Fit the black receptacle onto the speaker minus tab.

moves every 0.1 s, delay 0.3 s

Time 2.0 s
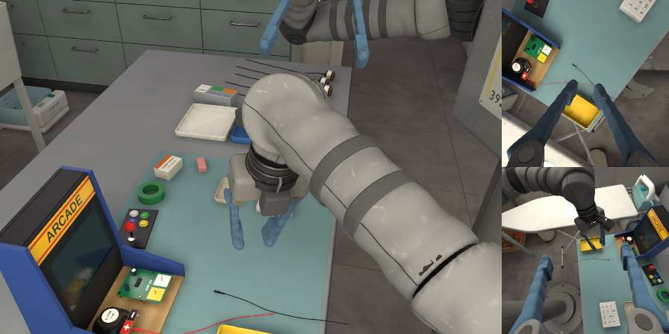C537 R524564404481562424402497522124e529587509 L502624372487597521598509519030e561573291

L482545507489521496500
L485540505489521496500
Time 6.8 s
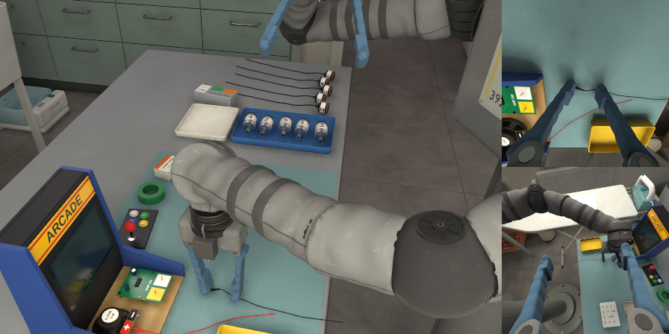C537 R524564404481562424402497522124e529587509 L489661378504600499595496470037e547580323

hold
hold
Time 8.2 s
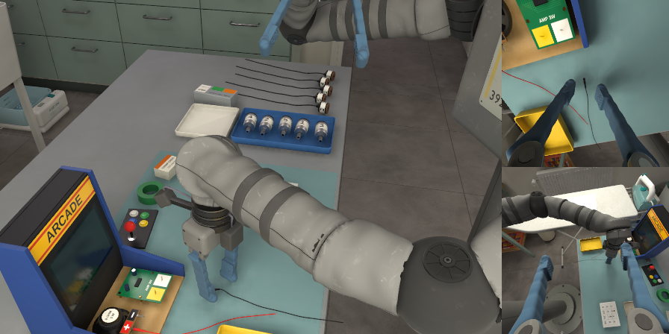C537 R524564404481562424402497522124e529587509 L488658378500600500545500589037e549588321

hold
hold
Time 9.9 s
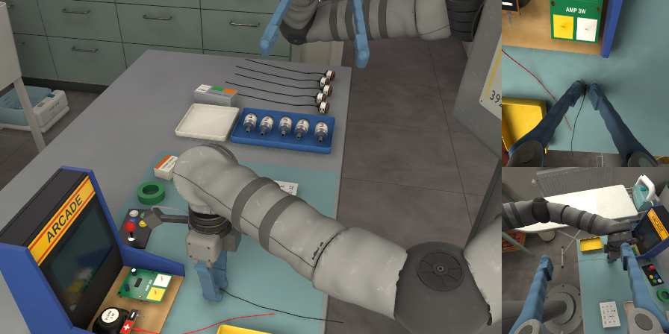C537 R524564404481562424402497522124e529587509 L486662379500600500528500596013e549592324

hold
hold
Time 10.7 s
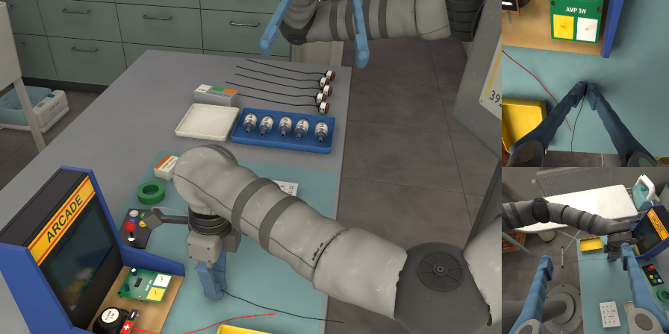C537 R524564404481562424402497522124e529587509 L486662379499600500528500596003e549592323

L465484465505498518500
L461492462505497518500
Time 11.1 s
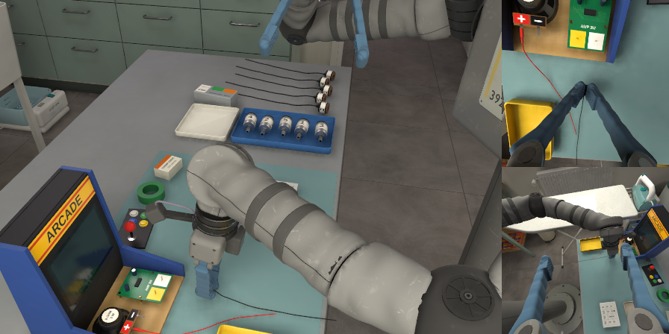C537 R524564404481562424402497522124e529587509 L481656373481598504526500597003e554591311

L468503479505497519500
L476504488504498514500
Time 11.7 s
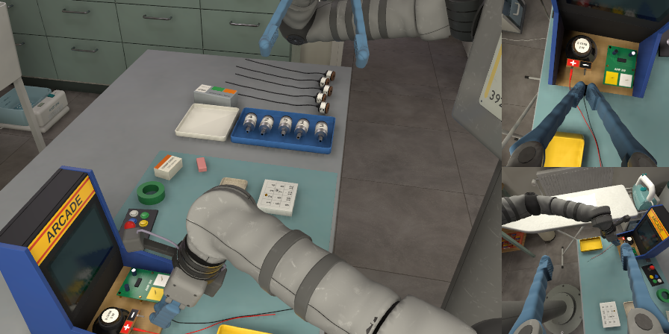C537 R524564404481562424402497522124e529587509 L465656360456589510521500598003e560595302

hold
hold
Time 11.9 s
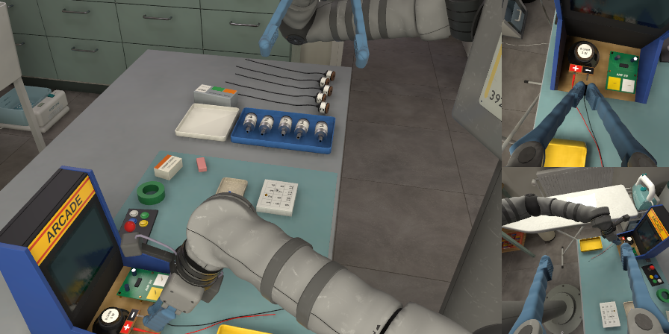C537 R524564404481562424402497522124e529587509 L463656360453588510521500598003e560596302

hold
hold
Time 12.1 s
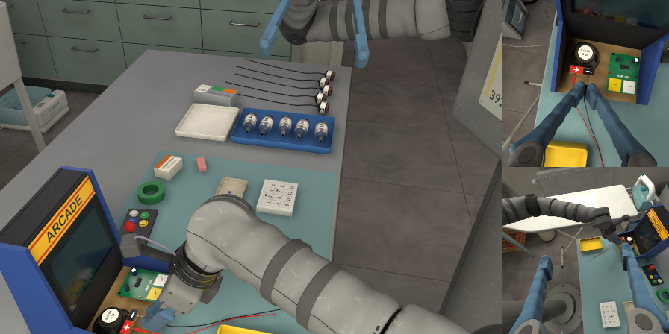C537 R524564404481562424402497522124e529587509 L463657359453588510521500598003e560597303

L500500501
L499500501
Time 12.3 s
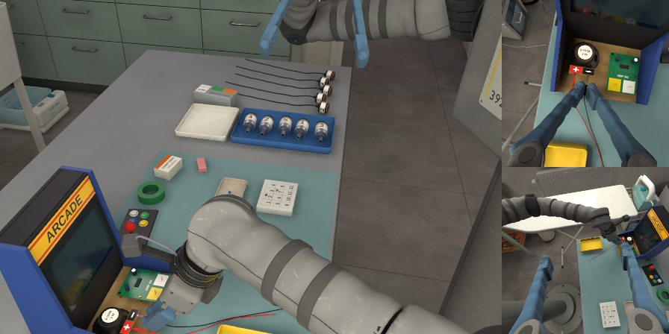C537 R524564404481562424402497522124e529587509 L463657360453587510521500598003e560597302

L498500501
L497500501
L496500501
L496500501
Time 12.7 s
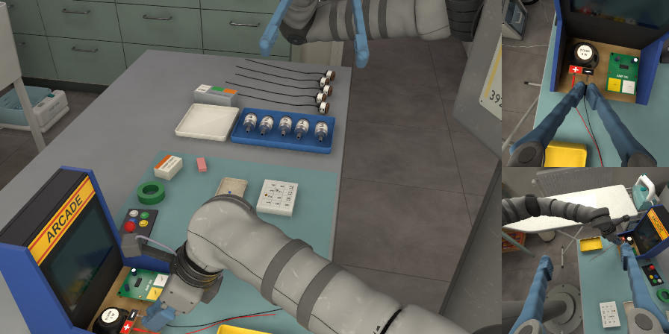C537 R524564404481562424402497522124e529587509 L463657360453587510521500598003e560597303

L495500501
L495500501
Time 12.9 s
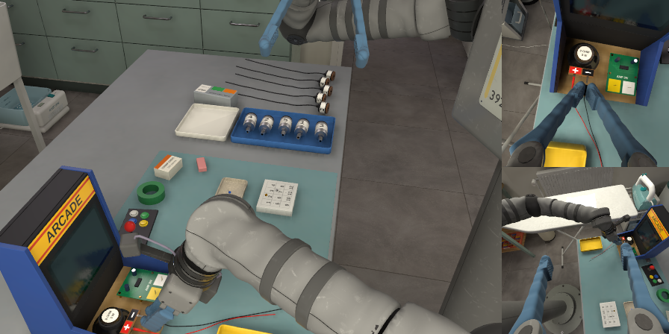C537 R524564404481562424402497522124e529587509 L462657360453587510521500598003e560597303

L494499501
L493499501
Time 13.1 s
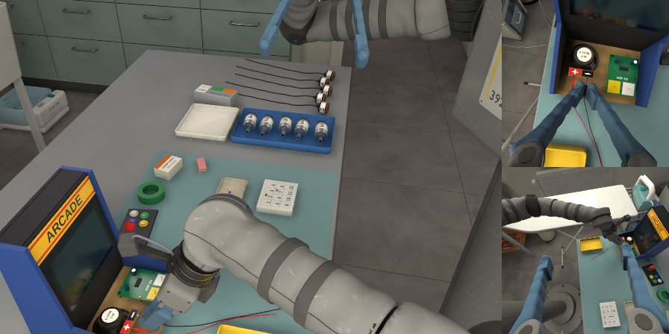C537 R524564404481562424402497522124e529587509 L462657360453588510521500598003e560597304

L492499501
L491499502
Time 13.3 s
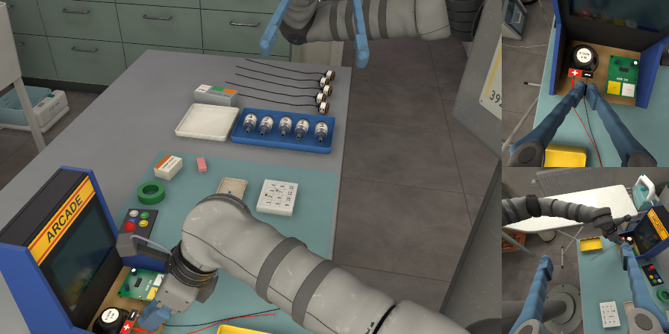C537 R524564404481562424402497522124e529587509 L461657360453588510521500598003e559597304

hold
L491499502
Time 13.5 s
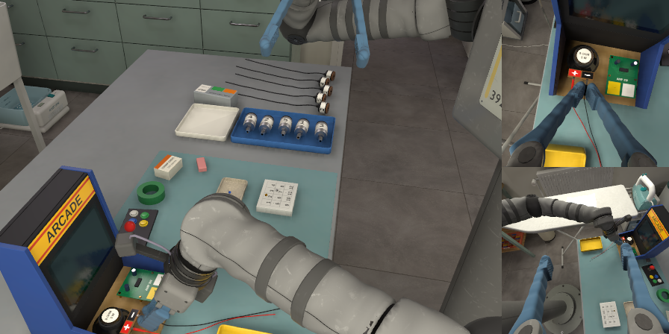C537 R524564404481562424402497522124e529587509 L461657360453588510521500598003e559596304

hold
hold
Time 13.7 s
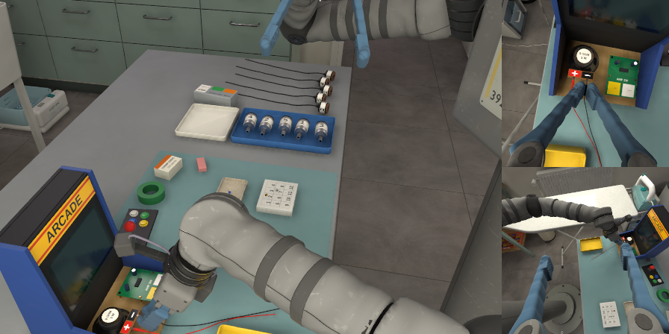C537 R524564404481562424402497522124e529587509 L461657360454588510521500598003e559596305

hold
L493499501501500503500
L494499501501500505500
L494499501501500507500
L494499501501500507500
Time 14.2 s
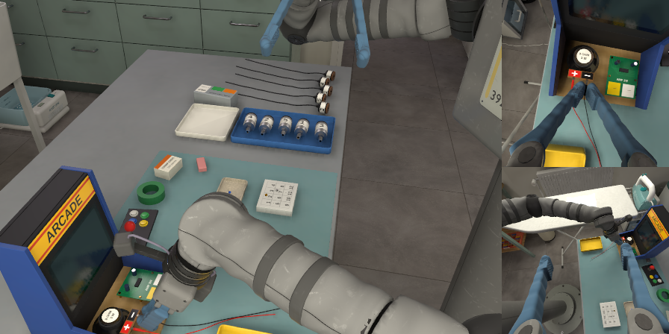C537 R524564404481562424402497522124e529587509 L461657360454588510521500598003e559596305

L492499502
L491499502
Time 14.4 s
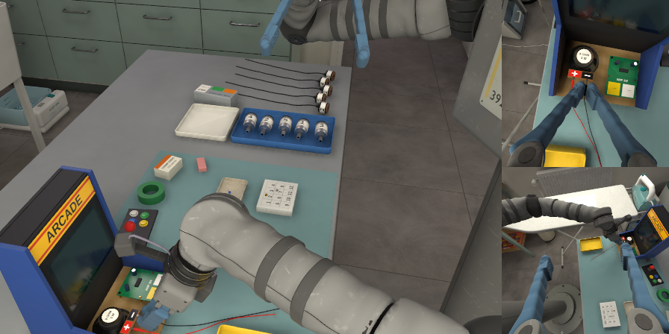C537 R524564404481562424402497522124e529587509 L461657360453588510521500598003e559597304

hold
hold
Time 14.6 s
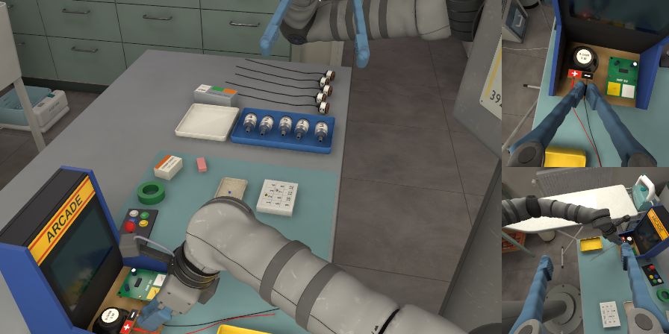C537 R524564404481562424402497522124e529587509 L461657360450586511521500598003e560598303

hold
L494500501
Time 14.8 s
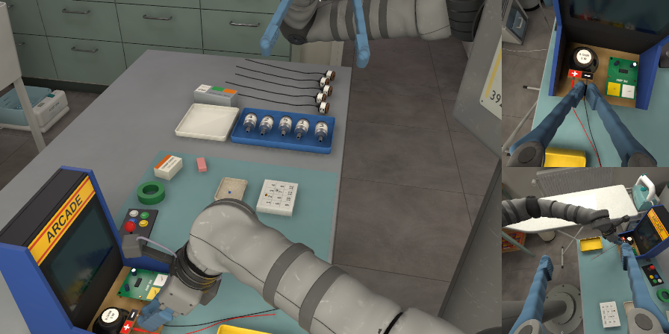C537 R524564404481562424402497522124e529587509 L461657360449585511521500598003e561598303

L497501500
L496501500
L495502501
L494502501
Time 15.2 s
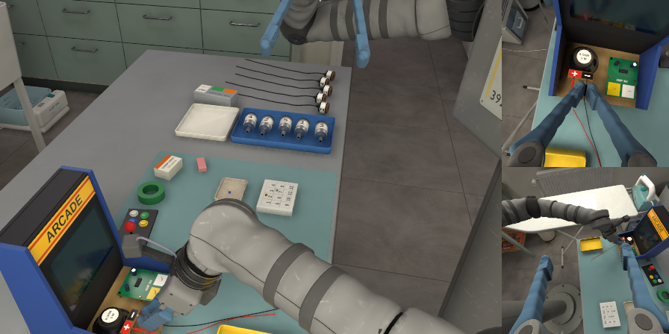C537 R524564404481562424402497522124e529587509 L461657360449585511521500598003e561598303

L493502501
L492502501
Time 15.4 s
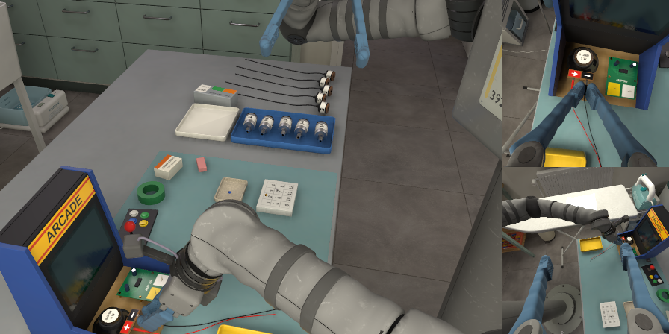C537 R524564404481562424402497522124e529587509 L461657360448585511521500598003e561599303

L491502501
L492501501
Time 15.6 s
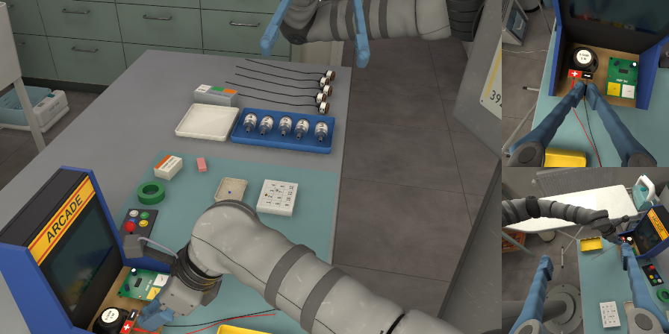C537 R524564404481562424402497522124e529587509 L461657360448585511521500598003e561599303

L492501501
L494501501
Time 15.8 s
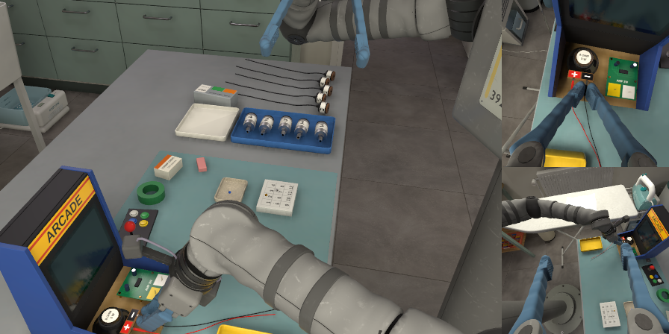C537 R524564404481562424402497522124e529587509 L460657360448585511521500598003e561599303

hold
hold
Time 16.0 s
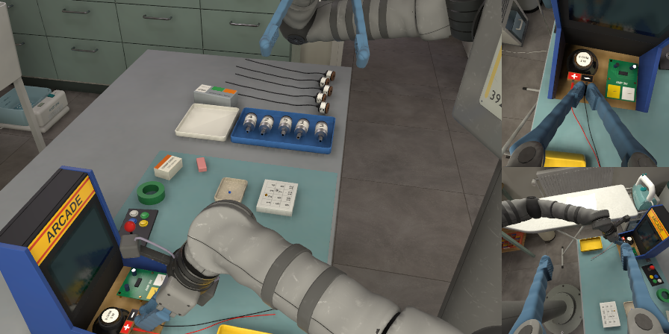C537 R524564404481562424402497522124e529587509 L460657360448585511521500598003e561599304

L493502501
hold
L492502501
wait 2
L493502501
L496501500
L499500500
L501500499
hold
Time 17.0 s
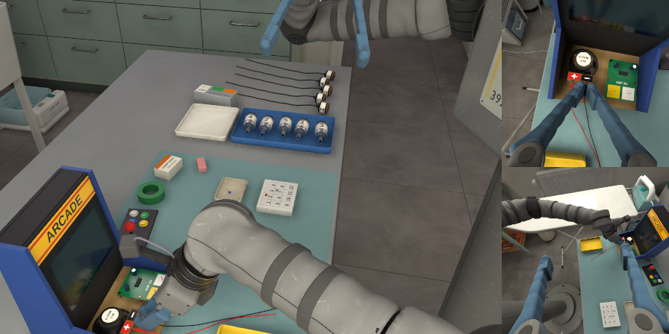C537 R524564404481562424402497522124e529587509 L460657360448585511521500598003e561599304

hold
L501500500
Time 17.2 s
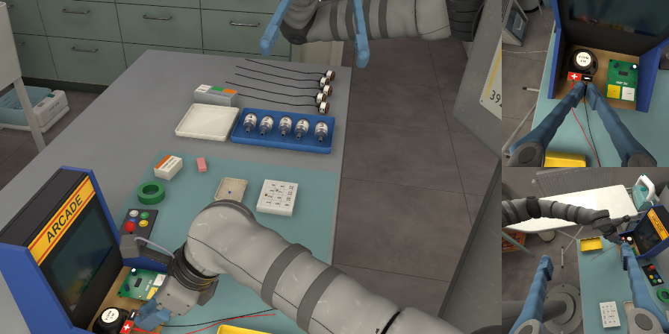C537 R524564404481562424402497522124e529587509 L460657360448585511521500598003e561599303

hold
hold
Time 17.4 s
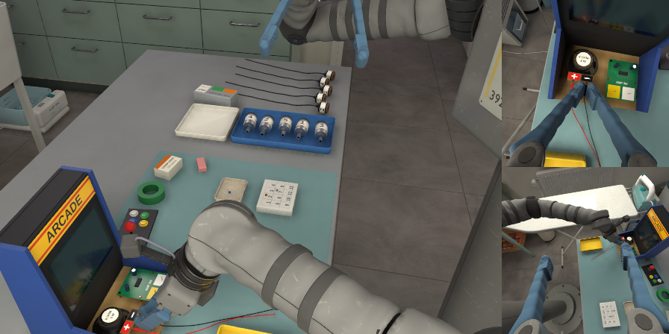C537 R524564404481562424402497522124e529587509 L460657360447584511521500598003e561599303

hold
L500500500500500500510
L500500500500500500504
hold
L500497500500500501500
L500493498500500502500
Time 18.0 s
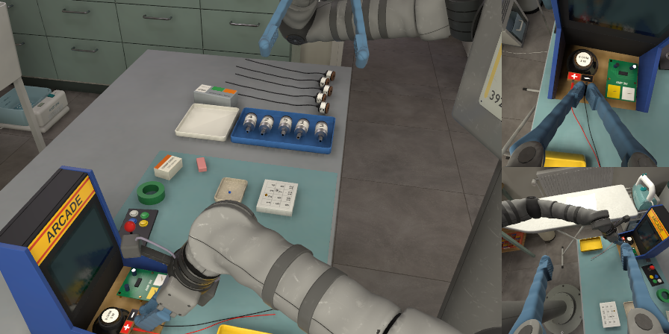C537 R524564404481562424402497522124e529587509 L460657360447584511521500598003e561599303

L502484499501500503500
L506475499501500504500
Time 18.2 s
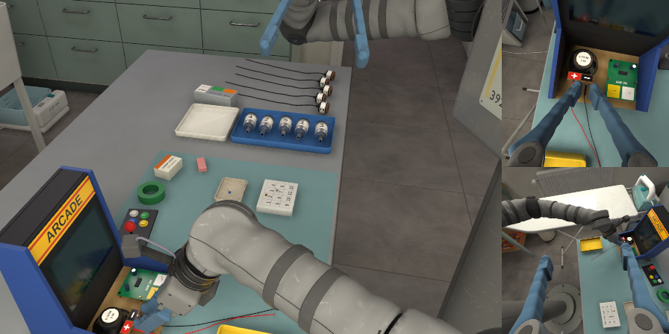C537 R524564404481562424402497522124e529587509 L460657361447584511521500598015e561599303

L513466498501500504500
L521459498501500504500
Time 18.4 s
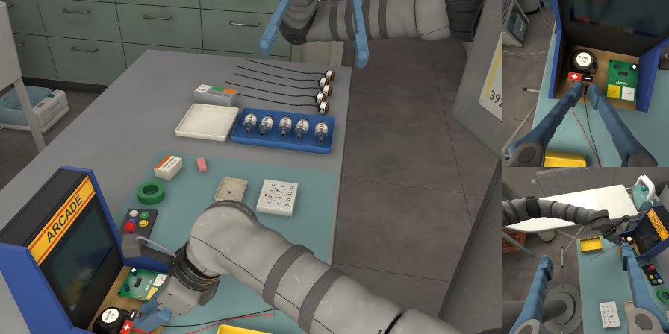C537 R524564404481562424402497522124e529587509 L460656360447584511521500598010e561599303

L530454497501500504500
L537453497501500504500
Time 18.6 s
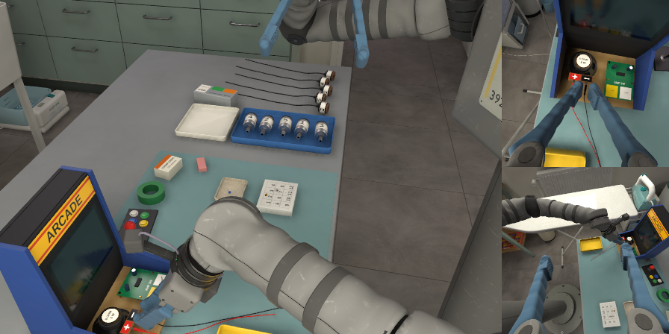C537 R524564404481562424402497522124e529587509 L460653360445583512521500598010e562598301

L540457496501500504500
L539463496501500503530
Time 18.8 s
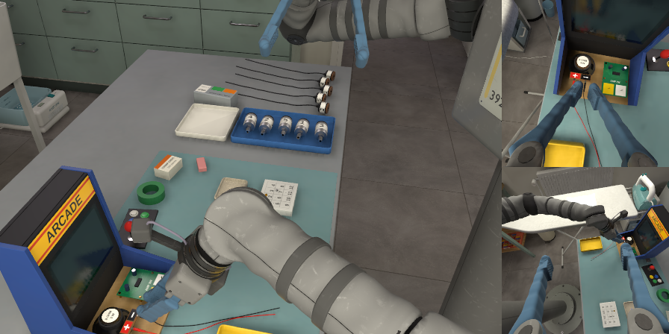C537 R524564404481562424402497522124e529587509 L464645360443581512521500598010e565594295

L531473497501500503500
L522482498501501502500
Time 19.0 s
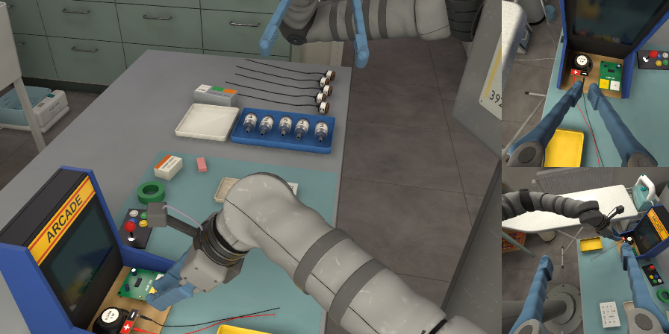C537 R524564404481562424402497522124e529587509 L468640359441580512521500598010e566593292

L513490499
hold
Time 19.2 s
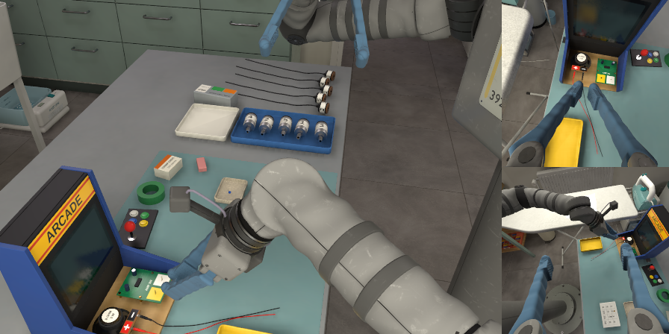C537 R524564404481562424402497522124e529587509 L475633359439578513521500598010e569591288

L502499500500500500500
hold
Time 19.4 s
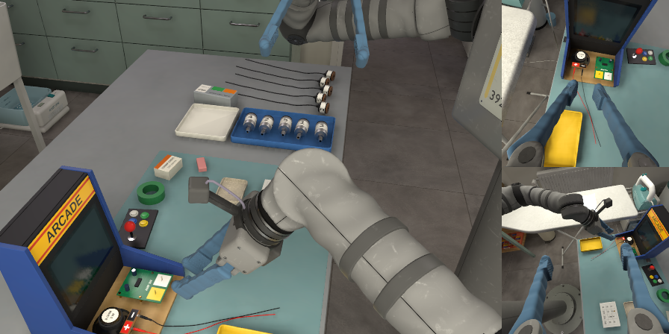C537 R524564404481562424402497522124e529587509 L479629359438577513521500598039e571589285

hold
L500500500
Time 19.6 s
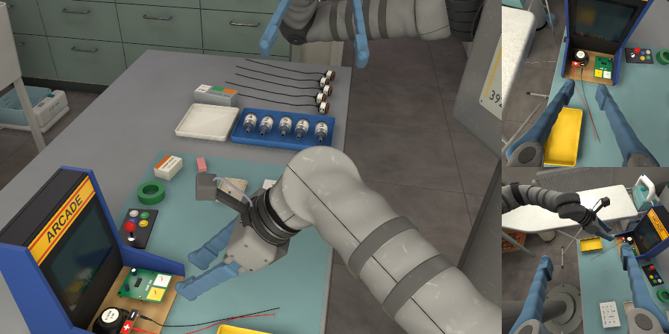C537 R524564404481562424402497522124e529587509 L481628358437577514521500598040e572589284

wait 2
L495504500500500499470
L488511501
